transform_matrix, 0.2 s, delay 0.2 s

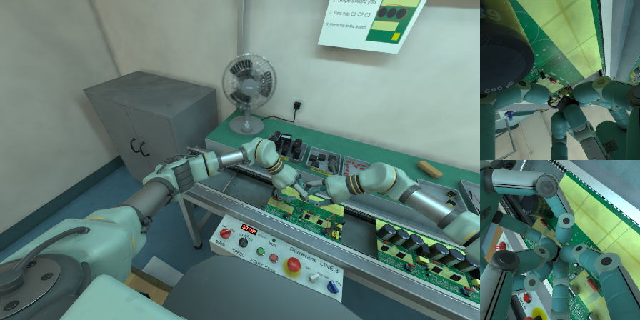R 566 -12 134, 1 71 -71, 3 -71 -71, 2, tips 0 -12 146, 6 5 145, -6 5 146. L 561 2 120, 0 -71 -71, 99 -10 10, 29, tips 0 24 133, 18 -10 133, -20 -12 133. Base. Head 22 42. Camera 104 74 670, 68 26 -68, 38 -93 3
right matrix: 1.000 0.026 0.007 0.566 0.013 -0.708 0.707 -0.012 0.024 -0.706 -0.708 0.134; gripper: 0.002; thumb: 0.000 -0.012 0.146; index: 0.006 0.005 0.145; middle: -0.006 0.005 0.146
left matrix: 0.139 0.990 0.003 0.561 0.699 -0.096 -0.709 0.002 -0.702 0.101 -0.705 0.120; gripper: 0.029; thumb: 0.000 0.024 0.133; index: 0.018 -0.010 0.133; middle: -0.020 -0.012 0.133
base: 0.000 0.000 0.000
head: 0.385 0.734

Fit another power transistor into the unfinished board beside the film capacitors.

right gripper: 0.000; thumb: 0.000 0.001 0.140; index: -0.008 -0.005 0.136; middle: 0.008 -0.005 0.136
left matrix: 0.140 0.990 0.003 0.561 0.700 -0.096 -0.708 0.005 -0.700 0.101 -0.707 0.122; gripper: 0.033; thumb: 0.000 0.026 0.133; index: 0.021 -0.012 0.133; middle: -0.021 -0.012 0.133
head: 0.384 0.734
